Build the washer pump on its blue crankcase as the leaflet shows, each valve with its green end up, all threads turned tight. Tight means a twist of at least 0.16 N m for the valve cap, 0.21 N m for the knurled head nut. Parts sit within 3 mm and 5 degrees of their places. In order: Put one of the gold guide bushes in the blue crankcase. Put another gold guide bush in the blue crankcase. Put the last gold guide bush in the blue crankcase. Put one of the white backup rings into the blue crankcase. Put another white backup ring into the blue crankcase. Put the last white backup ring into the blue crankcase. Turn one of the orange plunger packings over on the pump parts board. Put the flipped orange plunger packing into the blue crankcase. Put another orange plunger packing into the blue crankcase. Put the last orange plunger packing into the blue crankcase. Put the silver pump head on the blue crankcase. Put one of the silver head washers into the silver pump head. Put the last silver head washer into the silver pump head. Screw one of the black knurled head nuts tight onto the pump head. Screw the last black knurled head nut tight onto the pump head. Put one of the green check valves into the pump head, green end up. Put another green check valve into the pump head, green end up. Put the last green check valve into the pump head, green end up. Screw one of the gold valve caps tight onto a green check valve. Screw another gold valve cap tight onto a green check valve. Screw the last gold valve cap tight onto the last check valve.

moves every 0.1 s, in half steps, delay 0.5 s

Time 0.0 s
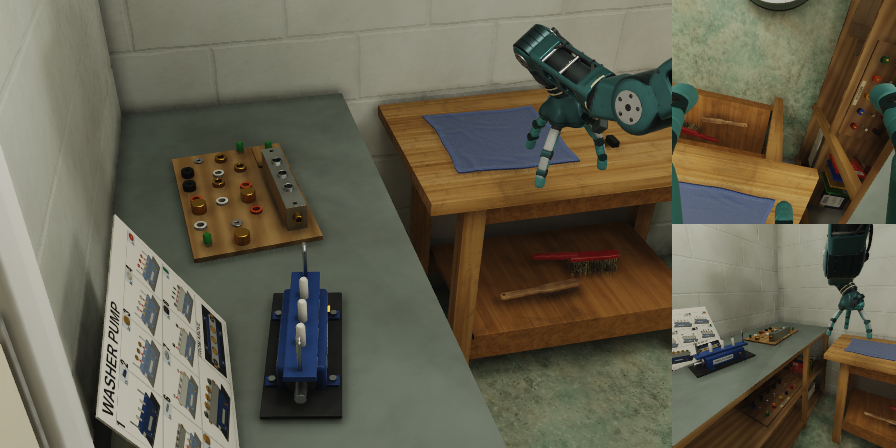C535 R605687566500600500401500510148t500416653i573542653m427542653e617628509

hold
Rt500508503i497498502m503498502
Rt500538510i483490507m517490507
Rt500571507i464479510m536479510
Rt500593489i453473508m547473508
Rt500580475i458476502m542475502
Rt500546478i474485499m526485499
Rt500517489i493496500m507496500
Rt500504497i499499499m501500499
Rt500494504i495497492m505497492
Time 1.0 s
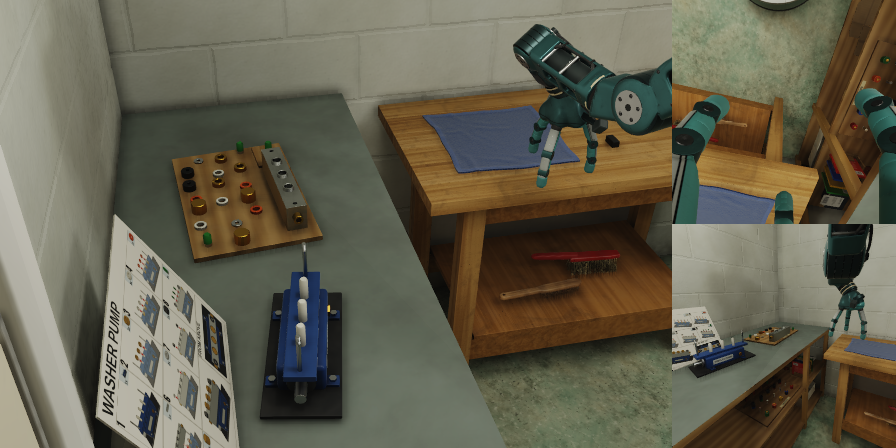C535 R605687566500600500400500510083t500468663i551529661m449529661e617628509

Rt500481510i492495474m509495473
Rt500472514i498499457m503499457
Rt500480508i504502462m496502463
Rt500483508i505503473m495503474
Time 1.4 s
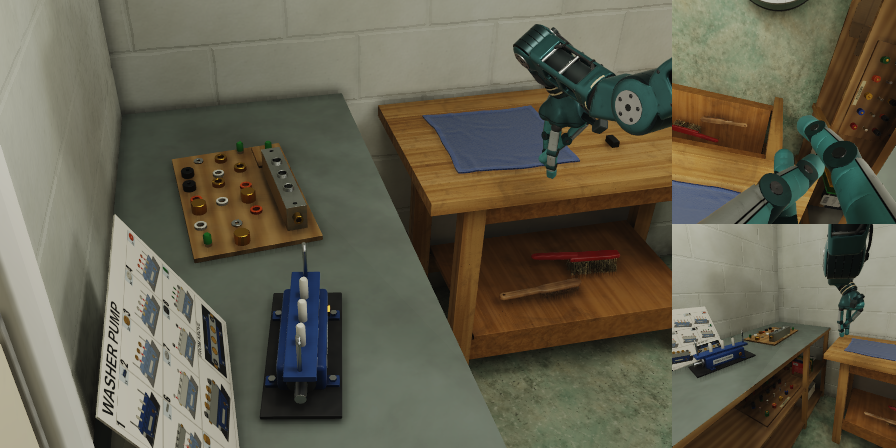C535 R605687566500600500400500510035t500530640i521512663m479512663e617628509

Ri503502491m497502491
Rt500495501i502501496m497501496
Rm499501497
B500500497
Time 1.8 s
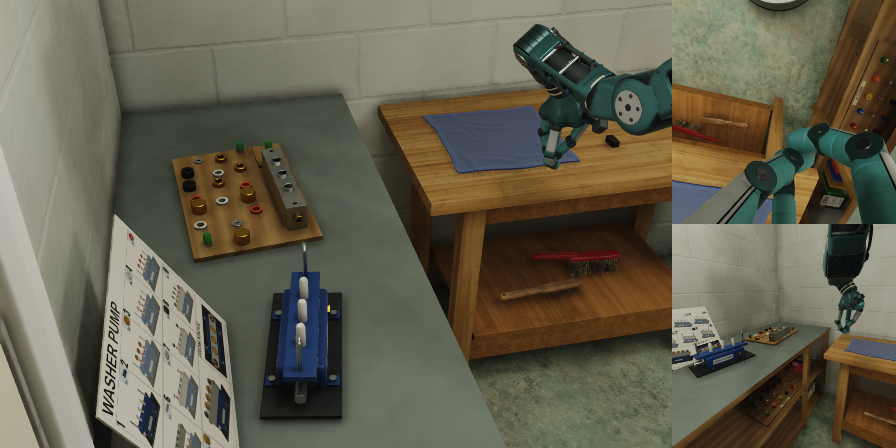C535 R605687566500600500400500510018t500519644i514508633m486508633e617628509

B500500490
B500500480
B500500469
B500500459
